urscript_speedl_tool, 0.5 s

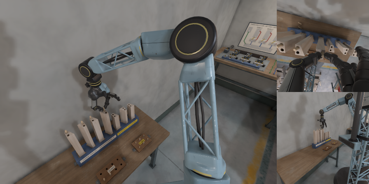R -219 574 547, 4 100 0, 60 -3 80, 5, tips 0 -16 175, 30 107 169, 0 13 178, -30 107 169. Base. Camera 909, 0 64 77, 100 0 0

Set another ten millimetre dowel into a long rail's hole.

speedl(in_tool([0.000, 0.001, -0.012, -0.03, 0.02, 0.00]), a=5)
rq_move(232)
set_thumb([0.000, -0.007, 0.001])
set_index([0.000, 0.000, 0.000])
set_middle([0.000, 0.008, 0.001])
set_ring([0.000, 0.000, 0.000])
set_base([0.000, 0.000, 0.000])
